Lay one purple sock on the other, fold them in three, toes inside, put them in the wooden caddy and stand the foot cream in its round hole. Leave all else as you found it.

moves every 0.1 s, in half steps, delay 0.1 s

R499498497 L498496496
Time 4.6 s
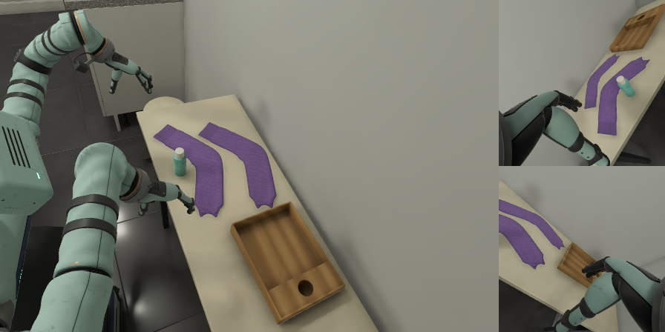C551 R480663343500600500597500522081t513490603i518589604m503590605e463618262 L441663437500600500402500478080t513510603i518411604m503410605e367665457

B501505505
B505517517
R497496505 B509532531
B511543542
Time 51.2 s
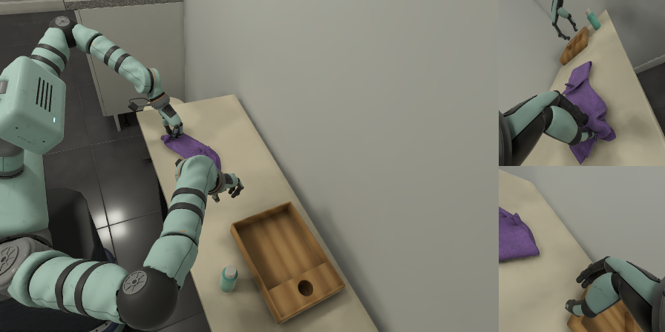C551 R513694375500600500583500556032t513517604i518562605m503562605e483638288 L468716445504600498414505551002t512474605i519460605m506458606e381656488

L502484494503502503500
L507468491507504506500
R499496498 L514452487510504507500
L524444482512504508500
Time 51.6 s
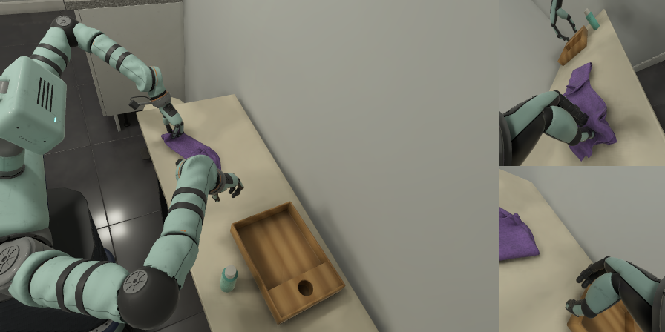C551 R513695375500600500583500556032t513517604i518562605m503562605e483638288 L469713444501600500415501552002t512474605i519460605m506458606e383655487

L532444474516508511500e561468474
L543450466518510511500
L551458460518510509500
L552472454518510509500
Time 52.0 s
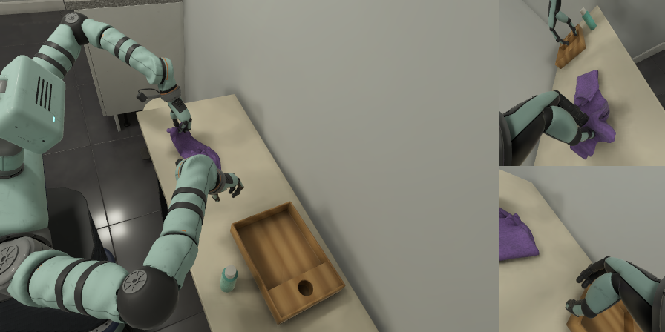C551 R513694375500600500583500556032t513517604i518562605m503562605e482638288 L476701440494599511418488556002t512474605i519460605m506458606e395648482

L550484450518510509500
L543498443517510507500
L534510439515510506500
L525518441512508508500
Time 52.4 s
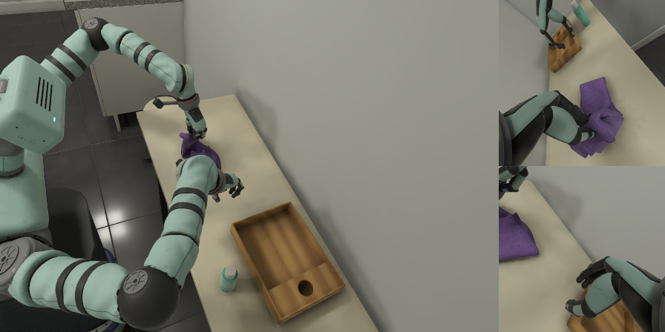C551 R514694375500600500583500556032t513517604i518562605m503562605e482638288 L488698430488596525424475560002t513474605i519460605m506458606e413645471

L521522446511508505500
L517524453509506505500e545504452
L513524462507504504500
L510516474506504502500
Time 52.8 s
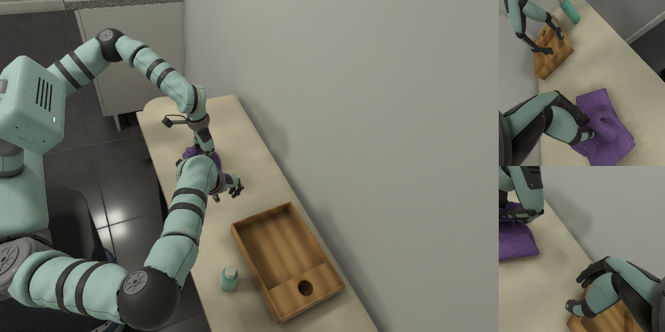C551 R514694375500600500583500556032t513517604i518562605m503562605e482638288 L494703418483593534429465562002t513474605i519460605m506458606e425645460

L505510483504502501500
L500504492
hold
hold
